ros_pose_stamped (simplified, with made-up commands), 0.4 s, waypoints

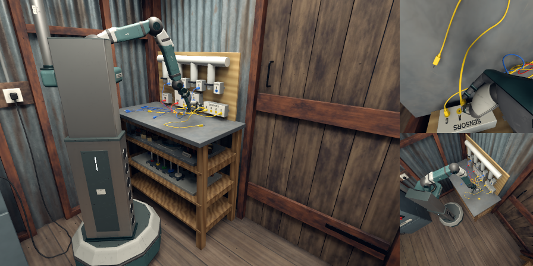R 281 -578 953, 3 -95 -31, 39 29 -87, 0, tips 4 36 123, 16 54 125, 6 45 63. Base. Camera -1179 -460 1325, 93 -7 -35, -7 -100 1
pose: {position: {x: 0.2814, y: -0.5780, z: 0.9530}, orientation: {x: 0.154, y: 0.794, z: -0.573, w: 0.129}}
gripper: {position: 0.0000}
thumb: {thumb_x: 0.0043, thumb_y: 0.0356, thumb_z: 0.1227}
index: {index_x: 0.0163, index_y: 0.0539, index_z: 0.1252}
middle: {middle_x: 0.0065, middle_y: 0.0453, middle_z: 0.0626}
base: {forward: 0.0000, left: 0.0000, turn_left: 0.000}

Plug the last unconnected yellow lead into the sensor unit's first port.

pose: {position: {x: 0.3144, y: -0.6422, z: 0.9110}, orientation: {x: 0.118, y: 0.800, z: -0.574, w: 0.126}}
gripper: {position: 0.0004}
thumb: {thumb_x: 0.0128, thumb_y: 0.0537, thumb_z: 0.1170}
index: {index_x: 0.0201, index_y: 0.0353, index_z: 0.1167}
middle: {middle_x: 0.0065, middle_y: 0.0450, middle_z: 0.0634}
base: {forward: 0.0001, left: 0.0000, turn_left: 0.000}
